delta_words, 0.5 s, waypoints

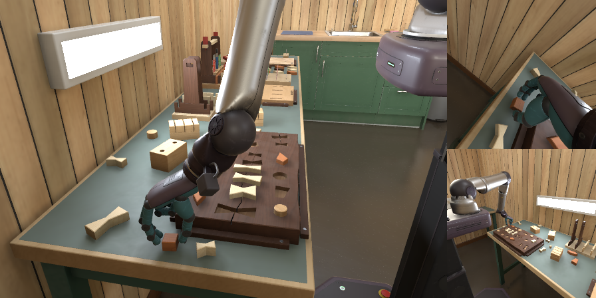R -102 403 465, 0 100 0, -100 0 7, 31, tips 15 24 124, 23 71 125, 6 70 125, -10 40 66, -22 39 59. Base. Camera 429, 0 43 90, 100 1 0

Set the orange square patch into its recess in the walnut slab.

R down 3 close 9t500504500i500495500m500495500r500500500l501500499 B500500500
